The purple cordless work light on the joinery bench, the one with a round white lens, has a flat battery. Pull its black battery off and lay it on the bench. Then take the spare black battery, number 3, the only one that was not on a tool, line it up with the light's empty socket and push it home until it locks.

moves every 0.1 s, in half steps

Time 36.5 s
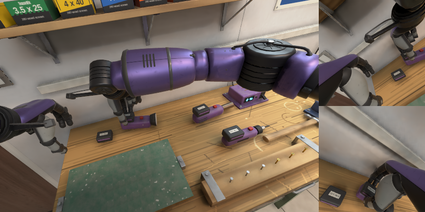C540 R447625392500600500498500600066t526535718i542627720m511627720r483573601l461571592e572547347 L395607349495598517530517406101t526482718i541355719m511355719r483430615l463432604e352559195

Rt500483500i500520500m500520500r500496512l502497510
Rr500499508l501499506
Rr500500506l500500506
Rr500500504l500500503
Rr500500504l501500503
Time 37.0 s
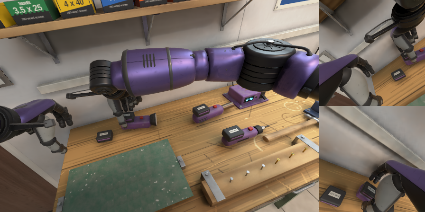C540 R448625392500600500498500600096t526521718i542643720m511643720r483572612l462570601e572547347 L395607349495598517530517406101t526482718i541355719m511355719r483430615l463432604e352559195

hold
Rr500499503l501499502
hold
R503494497l501499502
R503480497
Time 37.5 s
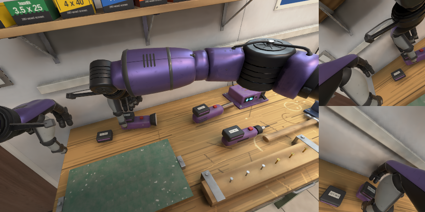C540 R448625392500600500498500600096t526521718i542643720m511643720r483570616l463569603e572547347 L395607349495598517530517406101t526482718i541355719m511355719r483430615l463432604e352559195

R502464496
R506444492
R514434486e500476497
R537434469e524468514
R559440452
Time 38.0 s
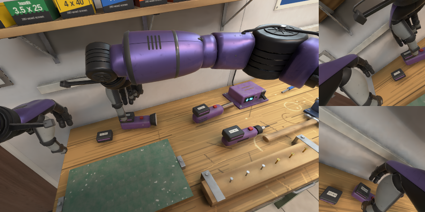C540 R453610388499600501498499600096t526521718i542643720m511643720r483570616l463569604e576539349 L395607349495598517530517406101t526482718i541355719m511355719r483430615l463432604e352559195

R570444440
R571446439e543474521
R567452442e540450511
R560456450e529450504
R546464462
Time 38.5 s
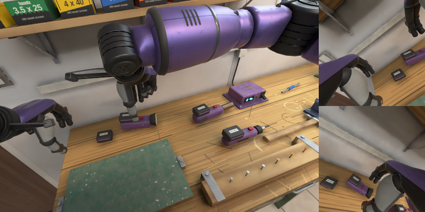C540 R470597374497600503498497600096t526521718i542643720m511643720r483570616l463569604e593526356 L395607349495598517530517406101t526482718i541355719m511355719r483430615l463432604e352559195

R531476475
R515492487
hold
hold
hold
